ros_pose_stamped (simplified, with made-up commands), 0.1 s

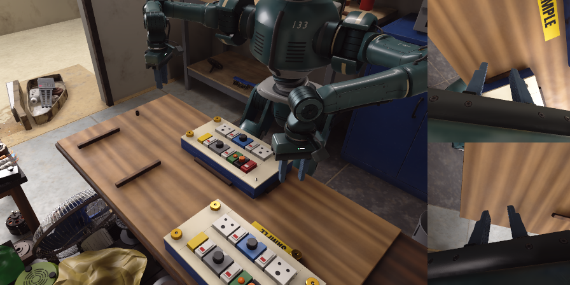R 332 -329 138, 0 0 -100, 96 29 1, 31. L 472 234 105, 0 1 -100, 66 -75 -1, 39. Base. Camera 1070 424 672, -64 -46 -61, -58 81 0
right_pose: {position: {x: 0.3317, y: -0.3285, z: 0.1383}, orientation: {x: 0.594, y: 0.804, z: 0.003, w: 0.001}}
right_gripper: {position: 0.0307}
left_pose: {position: {x: 0.4717, y: 0.2342, z: 0.1047}, orientation: {x: -0.936, y: -0.352, z: -0.002, w: 0.004}}
left_gripper: {position: 0.0390}
base: {forward: 0.0000, left: 0.0000, turn_left: 0.000}

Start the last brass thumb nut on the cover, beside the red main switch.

right_pose: {position: {x: 0.3317, y: -0.3284, z: 0.1385}, orientation: {x: 0.594, y: 0.804, z: 0.003, w: 0.000}}
left_pose: {position: {x: 0.5050, y: 0.2566, z: 0.1049}, orientation: {x: -0.835, y: -0.550, z: -0.002, w: 0.002}}
